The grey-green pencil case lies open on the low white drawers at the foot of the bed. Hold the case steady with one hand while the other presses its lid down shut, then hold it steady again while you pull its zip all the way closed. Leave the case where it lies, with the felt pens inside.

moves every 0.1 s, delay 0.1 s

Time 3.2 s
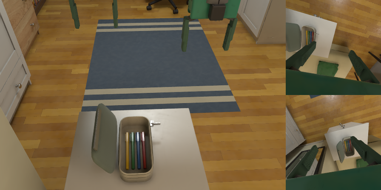C543 R465586424500600500600500505104e454559511 L542589397500600500600500505104e564553485

hold
B505500500
B517500500
B533500500
B546500499
B551500499
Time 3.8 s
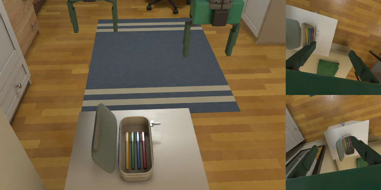C543 R465586415500600500600500505104e454559504 L542589388500600500600500505104e564553478

B551500500
B544500500
B531500499
B514500500
hold
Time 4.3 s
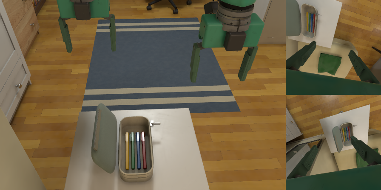C543 R466586390500600500600500504104e455559479 L543589363500600500600500504104e566553453

hold
hold
hold
hold
hold
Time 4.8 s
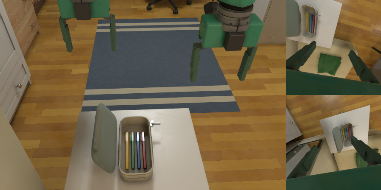C543 R466586392500600500600500505104e455559479 L543589365500600500600500505104e566553453

R499502499500498500460 L498503503500504498500
R498505497500495500460 L496507505499509494500
R497510495500490500460e500501499 L492514511499517489500e494508509
R495514493500486500460 L488519515499524484500
R494518490500482500460e500501498 L485525519499531480500e491514518
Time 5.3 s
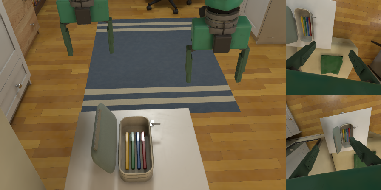C543 R465589390500600500599500514091e455559478 L541593368510599498599489488104e564554455

R493520489500480500460e500499498 L483527520499536478500e493515522
R493521489500479500460 L482529521500538478500
R493522489499479500460 L481528521500538478500
R494522488499479500461 L480528519500538478500
R494521489499479500500 L480527518500538478500
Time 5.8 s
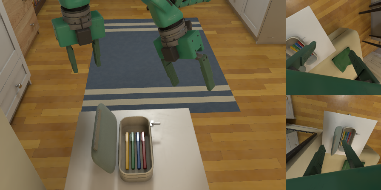C543 R462601384500600500586500551042e456561475 L531608379543587477555454430104e562562468

R494522489500479500500 L479527518500538478500
R493522489500479500500 L477528518500538478500
R493522489499478500500 L476529518500538478500e510507518
R494522489499478500500 L475529517500538478500
R494522490499479500500 L475529517500538478500
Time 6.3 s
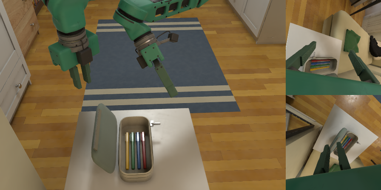C543 R459611379500600500563500577021e456563473 L521621387548570448488446416104e564567476

R494522490500479500500 L475529517500538478500
R494522490500479500500 L474530517500538478500
R495522490499479500500 L473530517499538478500
R495523491499479500500 L472532518498538478500
R495523492499480500500 L473532517498537479500
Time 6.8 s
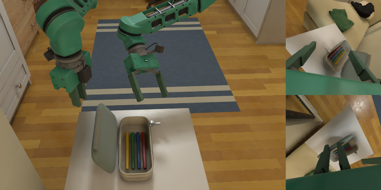C543 R456622374500600500531500595021e455565469 L507636396528553420421465449104e571571482

R496521493500481500500 L476532516498534480500e510503504
R497519495500483500500 L479529513498531482500
R498515496499486500500 L484525510498525485500
R498513498499489500500 L489522506499520489500
R499509499500493500500 L493515503499513493500
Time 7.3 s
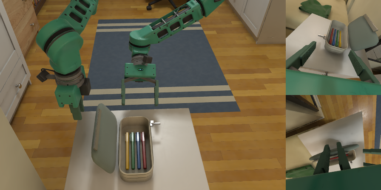C543 R454633371500600500499500600021e455567466 L496651403497546411400496502104e576574484

R499506499500495500500 L497509501499508496500
R500502499 L498504500500504498500
hold
hold
hold
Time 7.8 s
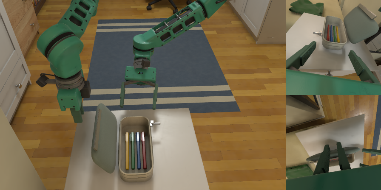C543 R454634371500600500495500600021e455567466 L495654403492546411400500509104e576574484

R500502500 L500506497
R500504500 L500513494499500500500
R500508500 L498517489
R501511499 L495517485
R502513500 L492515481
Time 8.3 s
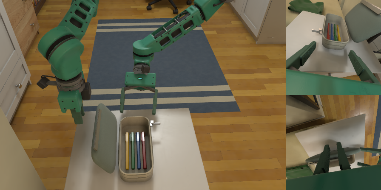C543 R454637371500600500495500600021e455568465 L494660399492545411400500509104e572577483

R503513500 L492512479500499500500
R503513500 L495508478500496500500
R504512501 L500505478501493500500
R505508500 L502502480501492500500
R505506500 L503501482500492500487
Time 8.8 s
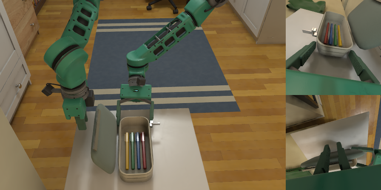C543 R456643371500600500495500600021e455570465 L492663388499545411400500501104e562578478

R503504500 L503501486500494500500
R502503500 L501500490500496500500
L501500495
hold
hold
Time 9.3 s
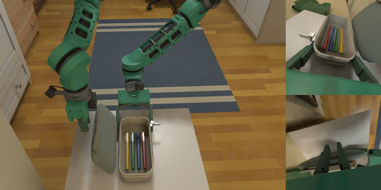C543 R457644371500600500495500600021e456570465 L493664384505545411400500495100e557578475

hold
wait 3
L501501501
hold
hold
R507500501
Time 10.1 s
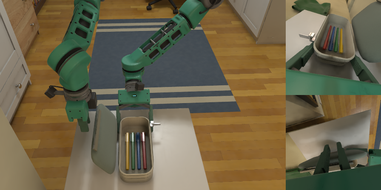C543 R457644371500600500495500600021e456570465 L493664384504545411400500495099e558578475

R516499501
R528497501
R536495501
R541493502
R543494504
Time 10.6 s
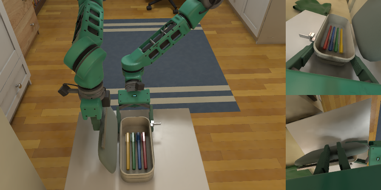C543 R468642371500600500495500600021e457570465 L493664384505545411400500494099e557578475

R542497502
R540504502
R535511502
R530516502
R522519501
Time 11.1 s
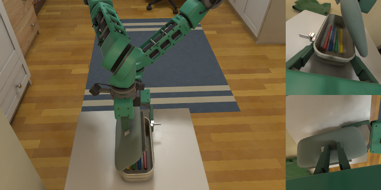C543 R488644372500600500495500600021e460571462 L494664384505545411400500495099e558578475

R516519501e504502495
R510517501e503501496
R506514501e502501497
R503511501
R502506501
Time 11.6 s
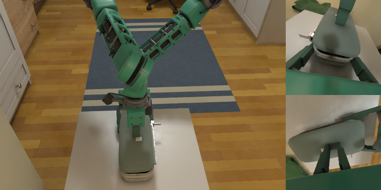C543 R495652372500600500495500600021e462572460 L494664384505545411400500495099e558578475

R501505501
hold
hold
R503500503
R507494506
R517489513
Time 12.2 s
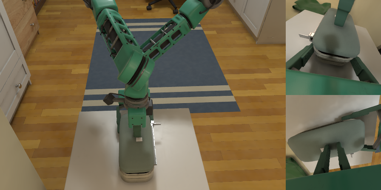C543 R496652373500600500495500600021e462572460 L493664384505545411400500495099e558578475

R526487519
R533495525
R535502527
R528515523
R519524516
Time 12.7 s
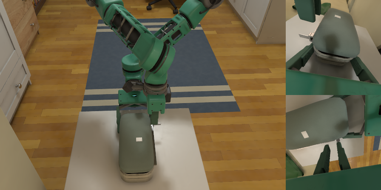C543 R510650383500600500495500600021e463573464 L493664384505545411400500495099e558578475

R508528509
R503524503500500500479
R500518501
R500511500
hold
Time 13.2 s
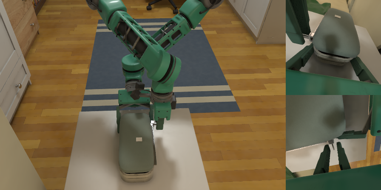C543 R513661386499600500495500600021e464575464 L493664384505545411400500495099e558578475

hold
hold
hold
hold
hold
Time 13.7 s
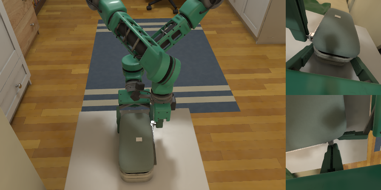C543 R513662386500600500495500600002e464576464 L493664384505545411400500495099e558578475

hold
hold
R500500501
R499500501
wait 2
R499500497
R500500491
R500500480
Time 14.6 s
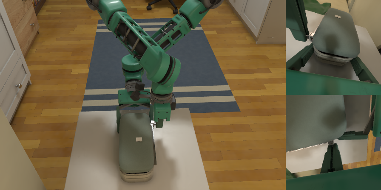C543 R513662386500600500495500600002e465576463 L493664384505545411400500495099e558578475

R501500471
R501500464
R502500462
R502500461
R502500462
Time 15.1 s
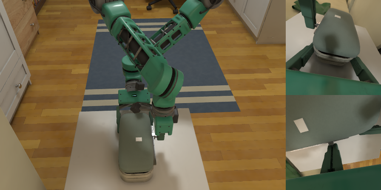C543 R514662370500600500495500600002e471572448 L493664384504545411400500495099e558578475

R501500463e513484464
R501500466
R501500471
R501500477
R501500484
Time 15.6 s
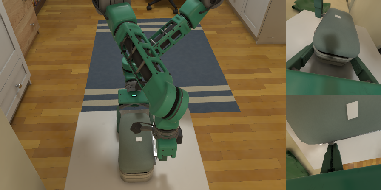C543 R515662352500600500495500600002e477565431 L493664384504545411400500495099e558578475

R500500491
R500500496
hold
hold
R500500498499500500515
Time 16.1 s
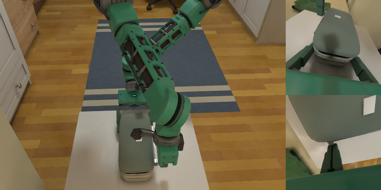C543 R515662350500600501495499600002e478563429 L493664384504545411400500495099e558578475

R500500499 L500501501500500500510
hold
hold
R500500501
hold
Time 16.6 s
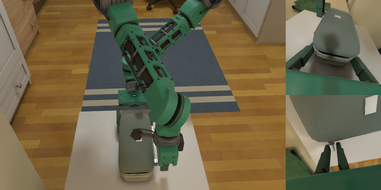C543 R515662349500600500495500600021e478564429 L494664384505545411400500495103e558578475

hold
R500499500
R501494500 L499498505
R502487500 L499497513
R505475500 L499493526
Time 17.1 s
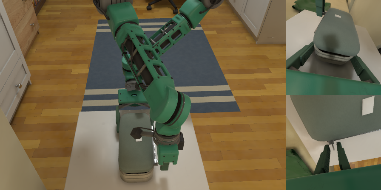C543 R515659349500600500495500600021e478564430 L493664387504545411400500495104e559578476

R508464501 L499488535
R512455501 L498479540
R513454501 L498473538
R511461500 L498473530
R507473500e502496500 L499480518e510491504
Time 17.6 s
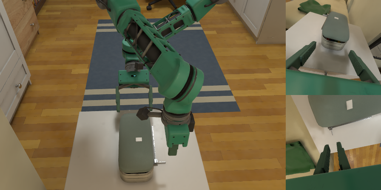C543 R520639350500600499495501600021e478561433 L492653405504545411400500495104e568576482

R503487501 L499488508
R501495500
hold
L500500500
hold
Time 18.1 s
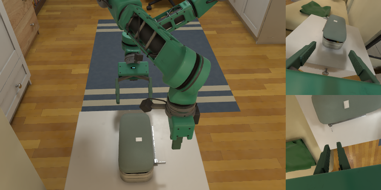C543 R521636350500600500495500600021e478561433 L492650407504545411400500495104e569574482

hold
hold
hold
hold
hold
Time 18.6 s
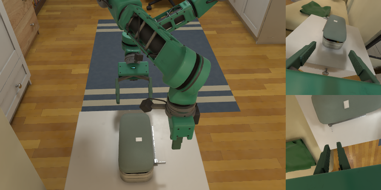C543 R521636350500600500495500600021e478561433 L492650407504545411400500495104e569574482

done
